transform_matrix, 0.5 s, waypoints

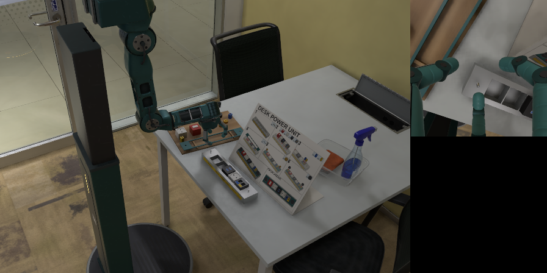R 429 57 111, 31 6 -95, 2 -100 -5, 62, tips 0 -39 152, 34 20 153, -34 20 153. Base. Camera -359 -1269 1323, 38 69 -62, 88 -47 2
matrix: 0.952 0.023 0.305 0.429 0.005 -0.998 0.058 0.057 0.306 -0.053 -0.950 0.111; gripper: 0.062; thumb: 0.000 -0.039 0.152; index: 0.034 0.020 0.153; middle: -0.034 0.020 0.153
base: 0.000 0.000 0.000

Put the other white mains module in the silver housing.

matrix: 0.994 -0.063 0.088 0.358 -0.070 -0.994 0.079 0.230 0.082 -0.085 -0.993 0.121; middle: -0.034 0.019 0.153
